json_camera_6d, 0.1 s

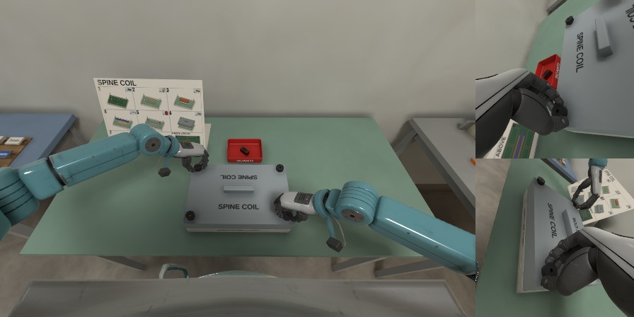R 150 172 577, 0 60 80, -83 -44 33, 20, tips 14 27 124, 25 61 125, 7 63 125. L -144 30 683, -1 60 80, -83 45 -35, 19, tips 15 -29 124, 23 -64 126, 6 -63 125. Base. Head 0 53. Camera 668, 0 -60 -80
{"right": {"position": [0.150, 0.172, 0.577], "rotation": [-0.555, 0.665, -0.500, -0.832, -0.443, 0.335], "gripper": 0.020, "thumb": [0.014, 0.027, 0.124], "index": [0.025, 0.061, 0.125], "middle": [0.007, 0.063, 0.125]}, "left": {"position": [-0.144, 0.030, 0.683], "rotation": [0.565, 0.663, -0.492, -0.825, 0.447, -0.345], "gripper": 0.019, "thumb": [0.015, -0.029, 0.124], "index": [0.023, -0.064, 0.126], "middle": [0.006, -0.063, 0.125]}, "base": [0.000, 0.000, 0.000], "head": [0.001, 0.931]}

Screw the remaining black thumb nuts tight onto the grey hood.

{"right": {"position": [0.150, 0.173, 0.577], "rotation": [-0.806, 0.476, -0.352, -0.592, -0.648, 0.480], "gripper": 0.005, "thumb": [0.017, 0.042, 0.120], "index": [0.023, 0.054, 0.123], "middle": [0.006, 0.055, 0.122]}, "left": {"position": [-0.144, 0.030, 0.683], "rotation": [0.248, 0.773, -0.584, -0.969, 0.191, -0.159], "gripper": 0.005, "thumb": [0.017, -0.045, 0.120], "index": [0.022, -0.054, 0.123], "middle": [0.006, -0.058, 0.123]}, "base": [0.000, 0.000, 0.000], "head": [0.000, 0.932]}
